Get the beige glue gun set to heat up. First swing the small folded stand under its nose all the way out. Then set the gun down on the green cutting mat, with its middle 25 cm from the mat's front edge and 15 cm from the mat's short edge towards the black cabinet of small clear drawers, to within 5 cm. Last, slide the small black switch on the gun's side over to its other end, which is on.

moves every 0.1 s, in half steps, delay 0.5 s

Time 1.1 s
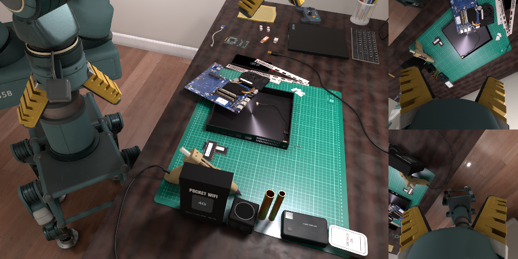C545 R456581344500600500412500453087e386501380 L541566408500600500588500548087e482495465

hold
L500502500
L496510500504504501500
L487526499512512502500
L477544500520520503500
L470558501528528506500e520516476
L463570503533536509500e529522470
L457580505539544509500e533528465
L450586506544554508500e534532457
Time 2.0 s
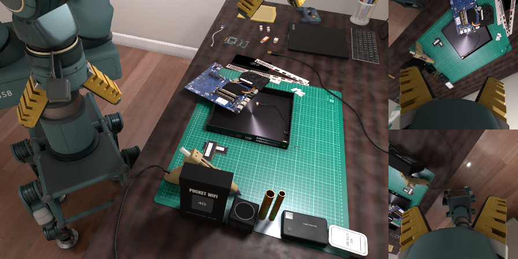C545 R456581344500600500412500452087e386501380 L540567408499600502589500546087e482496464

L448588508546562509500e537538454
L448586508545568511500e538544452
L448586508547574512500e543552450
L448584501546580509500e543560450
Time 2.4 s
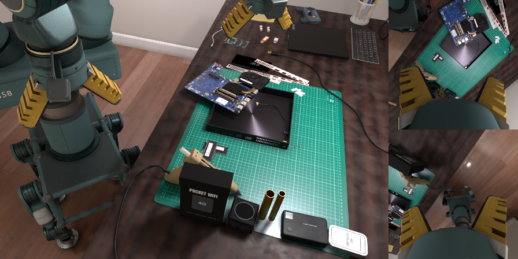C545 R456581344500600500412500452087e386501380 L533582409498597526598497521087e488500458

L450576491539582509500e542562452
L447572482533586509500e540568453
L444566472527588508500e540572458
L440560462519588505500e537576461
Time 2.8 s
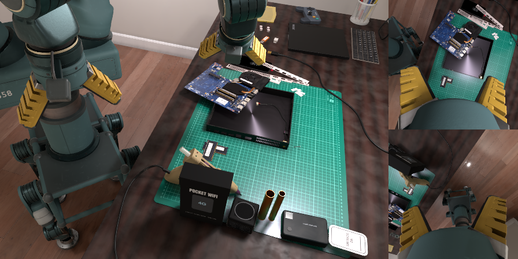C545 R456581344500600500412500452087e386501380 L523598410508585551598503480087e493506451

L437552452509586504500e533576465
L430544447500582504500e531576471
L427532444494574504500e526572476
L425520445488568504500e522568481
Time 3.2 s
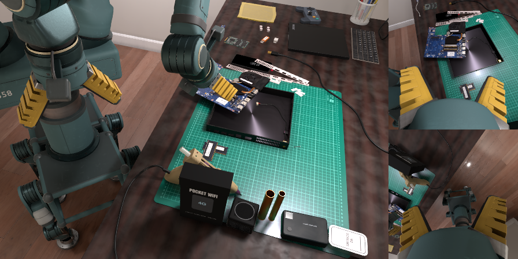C545 R456581344500600500412500452087e386501380 L512613408538571559570520431087e502518441

L426510448484560502500e519566484
L429502451480552503500e518564488
L435494458478542502500e513556488
L443490465478536502500e510548491
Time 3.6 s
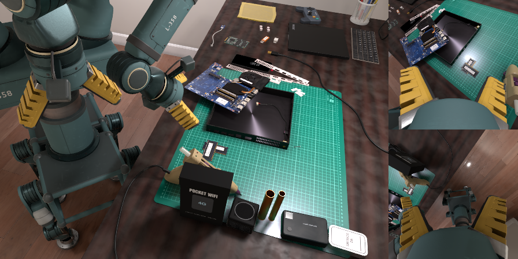C545 R456581344500600500412500452087e386501380 L499623398564570532519526405087e509534434

L451488472480530503500e507540494
L463488479484522502500e507532498
L475490486489514502500e504524500
L488494493493508502500e500512500
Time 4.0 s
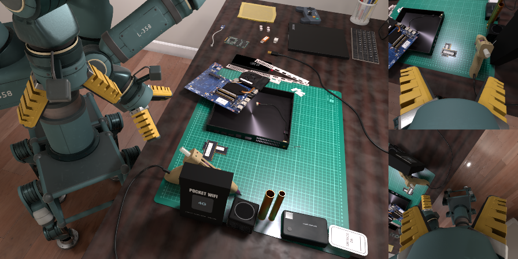C545 R456581344500600500412500452087e386502380 L484625387568573496479515403087e513548430

L494498498e500504500
hold
L500500500
hold
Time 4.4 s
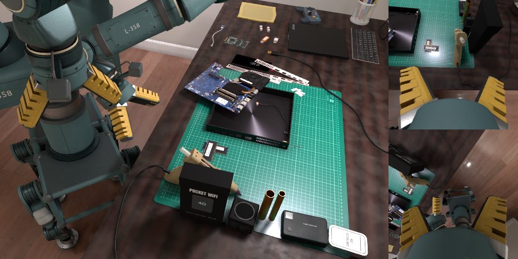C545 R456581344500600500412500452087e386501380 L475622382565572474461502408087e514556428

R500500500500500500460 L503500499500500500466
R497502501499496497460 L505506498500498500500e498496499
R497508503497490492460 L511516494500496500500e495488496
R493514506494482483500 L521528485500494500500e487476489
R492520510490474475500 L532540478500490500500e485476483
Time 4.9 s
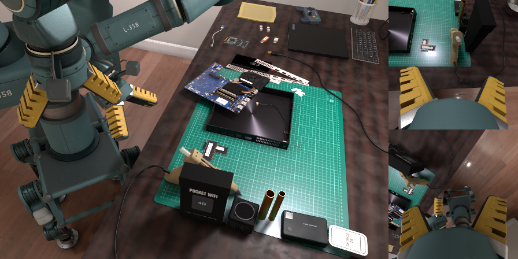C545 R456581344500600500412500452087e386501380 L473622382563572471458500409087e515558428

R487526510486464469468 L541548473500488500500
R488532515484458464500 L546556471500486500500
R485534516483456461500 L548560471500488500500
R485532516481456460500 L546558471500488500500
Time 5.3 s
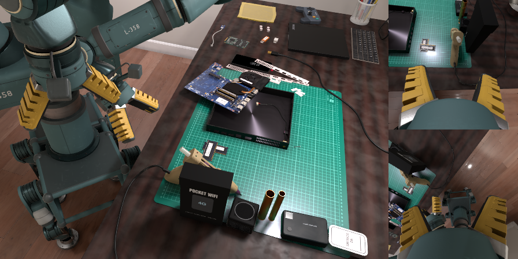C545 R455582344504600499414502448085e384501380 L475624381564572472460500408067e514557428

R485532516479456460500 L544552476500492500500e506538500
R487532516477458461500 L540546481499494502500e507536505
R485536516472460461500 L539542487e509528510
R485534516468462462500 L534538490e506520507
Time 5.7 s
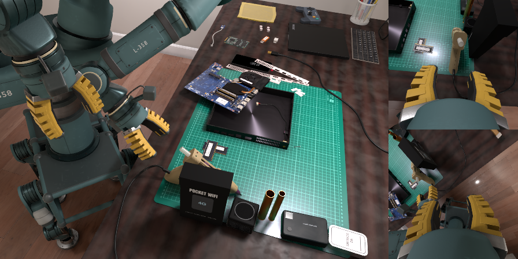C545 R453589347531595493436515425047e372497380 L485636374567571479469500405055e513558425

R486532514468466462500 L531532493e507518509
R487534516464466460500 L526530493
R487534516463468462500 L519522495
R487532516462470464500 L512512496500500500460
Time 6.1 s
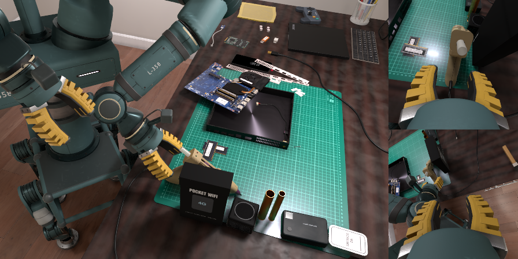C545 R450596351558581491466514407047e361500374 L493646370567572482474500403055e514565426

R487526512467476468500 L504504500500500500460
R489524511474480473500 L500502500500500500460
R493516506484486481500
R496510505489490489500 L500498500500500500460
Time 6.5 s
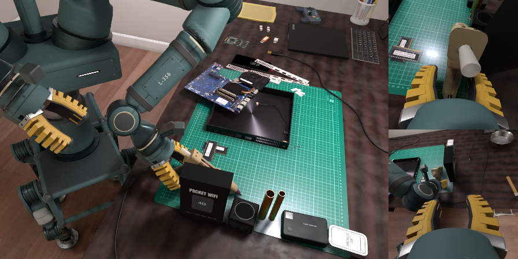C545 R447601354577563489488498401047e357504368 L498651369567572482474500403055e515568427

L500498500500500500466
hold
R500500500501500498500
hold
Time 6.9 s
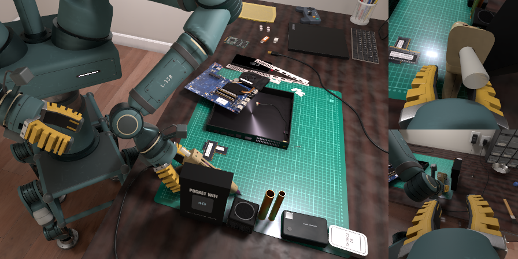C545 R445607356590544492502478402047e356513360 L499652368567572482474500403046e515569427

R500500500500500500500
hold
hold
hold
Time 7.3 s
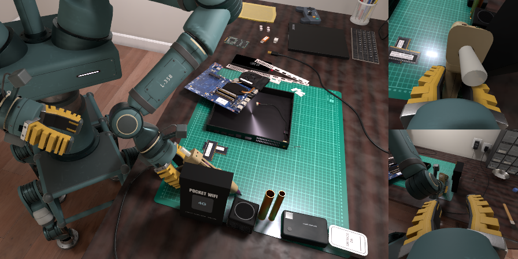C545 R444607357591540493504474403047e356515357 L499652368567572482474500403027e515569427

R500504500497500497500 L497496501
R497506501490498492500e511508494 L494488504
R493512506482496486500 L484476507497502503500
R492518510475494482500 L475464510496502505500
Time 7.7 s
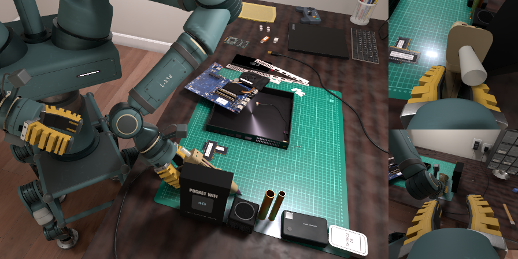C545 R444607357591540493504474403047e356516357 L499652368567572482474500403027e515569427

R491526512467494474500 L462454515493502512500
R491528512461492468500 L449450521491504522500e514470536
R498530512462492470500 L440452528484506535500e524476559
R509530510469494475500 L435456530481506544500
R525532508477496482500 L439456524477508549500
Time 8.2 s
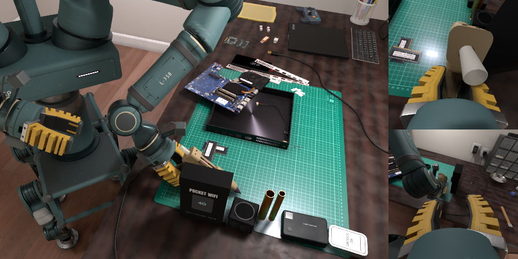C545 R444609357593535492504468405047e358517356 L498650369566572481474499404026e515567427

R538532502484496487500 L447454514475508553500e525486591
R549530500490498492500 L463452503475510555500e523494601
R559530497 L474448494476510557500e521502607
R563532497 L484446485474510556500
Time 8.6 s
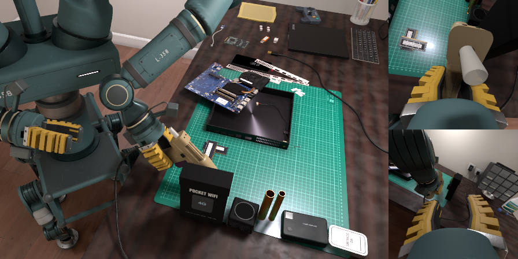C545 R442614359599514491500445417047e361531347 L488641373554580474472488405026e518561434

R564532495 L490446481474510556500
R562530496 L493452480476508551500
R560530495 L496458481479506543500
R553528497 L496470488484504530500
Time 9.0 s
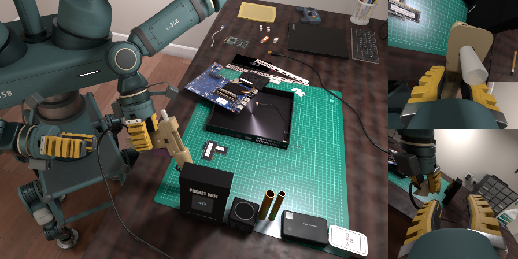C545 R451621360600502493496435424047e370546342 L477630376517588457476461411026e524558457

R545522496 L498480493488504519500
R531514497 L499488497494502510500
R520510499
hold
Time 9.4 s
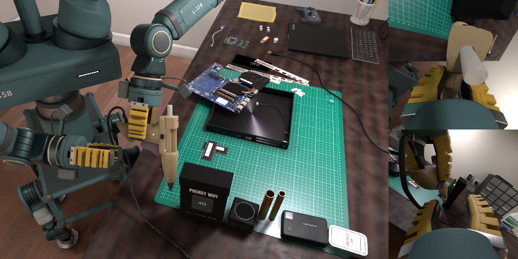C545 R463627359600502493496435424047e378552341 L474621373485582444488442419026e525559469

L500500500
hold
hold
R505500498
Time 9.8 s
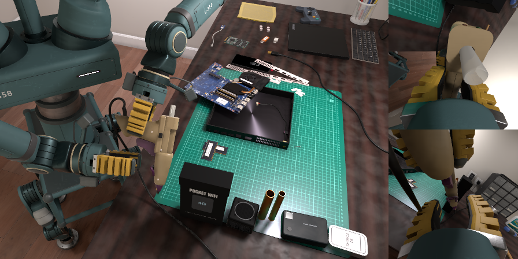C545 R472631358600502493496435424047e384558342 L474617371471573438496435424026e526561475

R510500497
R518500498
R522502498
R527502496499502497500
R527502496
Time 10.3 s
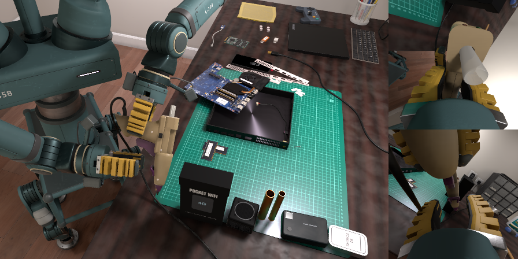C545 R473632358600503493496435424047e385559342 L474617371471573438496435424026e526561475

R522500498
R513500499
hold
R503500499500500500460
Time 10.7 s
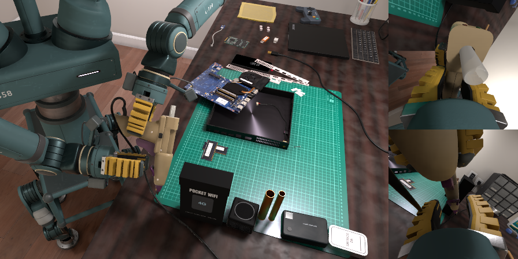C545 R476632358600503493496435424047e387559343 L474617371471573438496435424026e526561475

R501500498500500500460
R500500500500500500460
hold
hold
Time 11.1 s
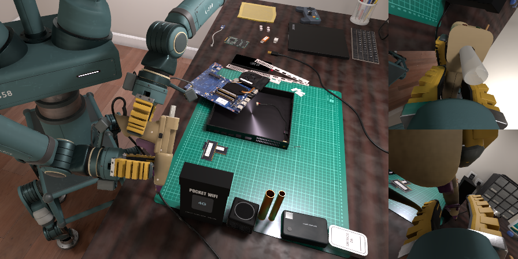C545 R481632357600501492495434425047e390561344 L474617371471573438496435424026e526561475

R500500500500500500471
hold
L502498501501504503500
L506496502500506506500
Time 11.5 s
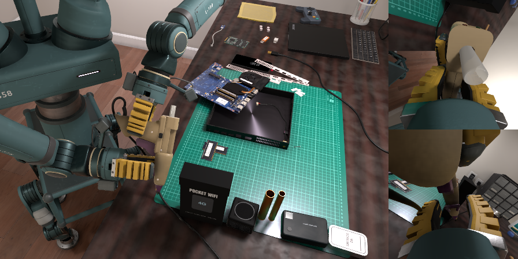C545 R481633357600502492495434425046e390561344 L474617371471573438496435424026e526561475

L514496503500510511500e499514513
R502498501499500497500 L518496505501512513500
R501500498 L523494502502516518500
R501500498499498497500 L523494500501516520500
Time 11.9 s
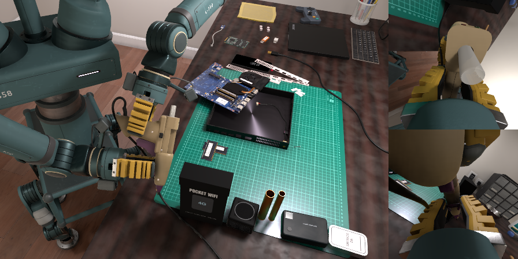C545 R481633357600502492495435425023e390561344 L474617371471573438496435424026e526561475

L525496501503516520500
R498500499499498497500 L525496501502516518500
R497500501 L525498501501518520500
L524498499501516520500
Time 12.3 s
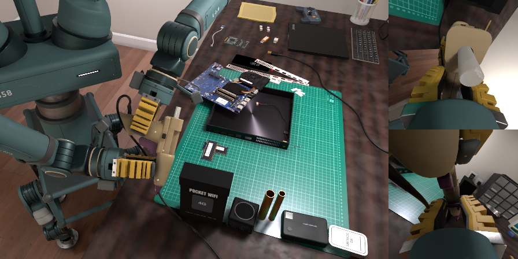C545 R481633357600501492495434425022e390561344 L477616372462571441496435424026e526564477

R500500500499498497500 L524500499502516518500
L522498498502514516500
L516500498502510511500
R497500501498500499518 L509500499502506507500
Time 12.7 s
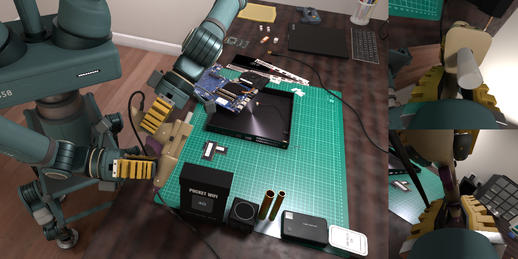C545 R481632357600500493495434425022e390562343 L482616372443564448496435424026e526581480

R497500501 L504500500
L502500501502500501500
hold
R500500500501502503500 L500498500
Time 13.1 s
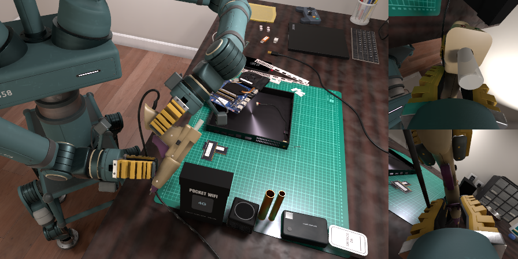C545 R481633357600499494495434425022e390562343 L486616372431557455495435424026e525588478

R502500501502516516500
R504498500502530533500
R506498502503536542500
R504498501503534542500
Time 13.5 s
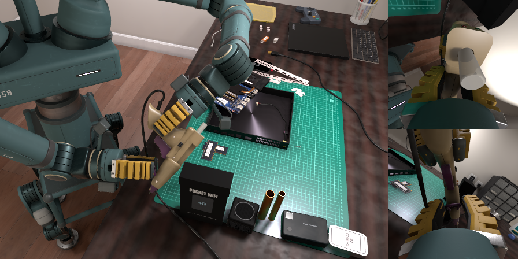C545 R481633357600499494495434425037e389562343 L488616372428555458496435424026e525590477

R499500502503526531500
R498500499502516518480
R498502499501508509500
hold
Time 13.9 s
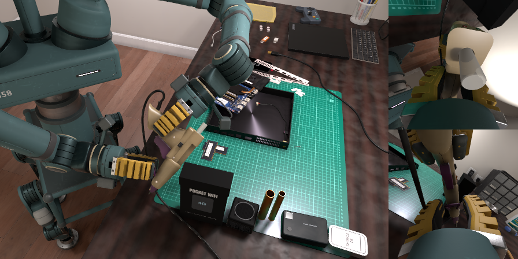C545 R481633357598509484494434425037e391557345 L487616372428555458496436424026e525590477

hold
hold
hold
hold
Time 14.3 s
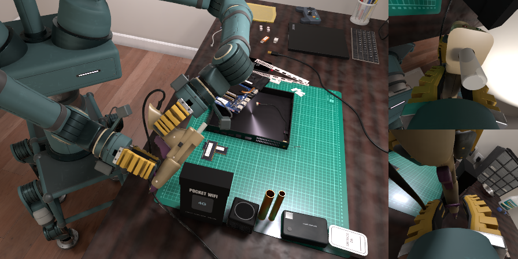C545 R481632357589530467495434425036e397547350 L488616372428555458496435424026e525590477

R498500499
R496502499500500500490
R493504495499500497500
R491506495499498497500
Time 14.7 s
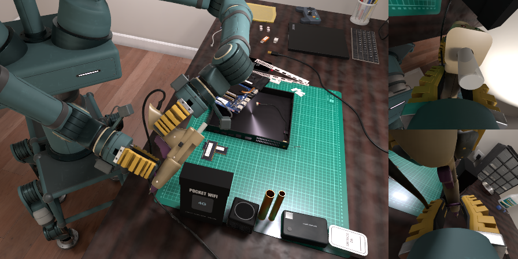C545 R481633357588532466495434425027e398546351 L488616372428555457496435424026e525590477

R490508494500496496500
R490508492500494494500
R489510489499492491500
R490514487498490489500
R490516487497488486500
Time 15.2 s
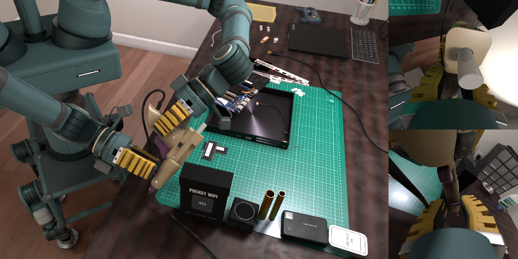C545 R481633357589531466494434425026e397547351 L487616371428554458496435424026e525590477

R492514486498486484500
R496512488500486483500
R499510491499486485500
R499508491499490487500
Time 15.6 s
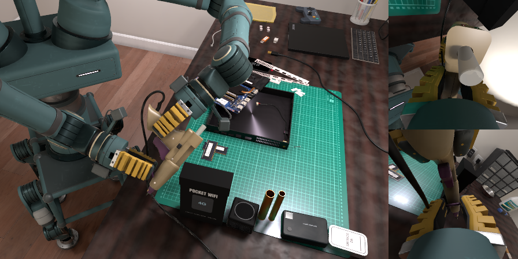C545 R479633357592526471495434425026e394550348 L487616371428554457496435424026e525590476

R500506494499492491500
R500506496500494494505
R500506496500496496500
R498506495
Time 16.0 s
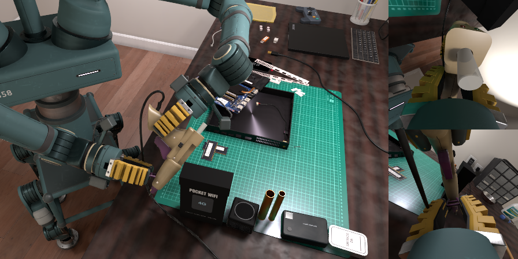C545 R478636355597516479495434425023e390557345 L488616371428555457496435424026e525590477

R497506492500500500525 L501496503
hold
hold
hold
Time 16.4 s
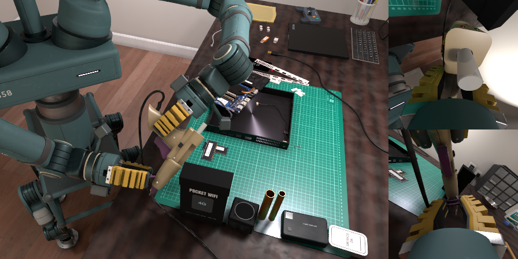C545 R478637354599509486495434425023e388561343 L487616371428555457496435424026e525590477

R499500502
R492500503
R483498504
R471494508
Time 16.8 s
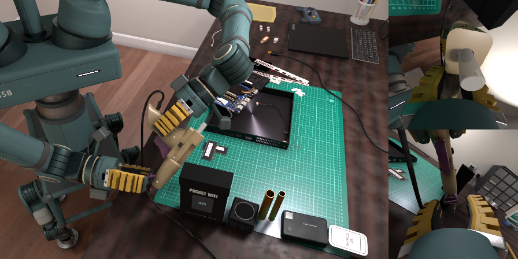C545 R477638352599508486494434425047e388562343 L488616372428555458496435424026e525590477

R464490510
R469492509
R478494507
R488498504
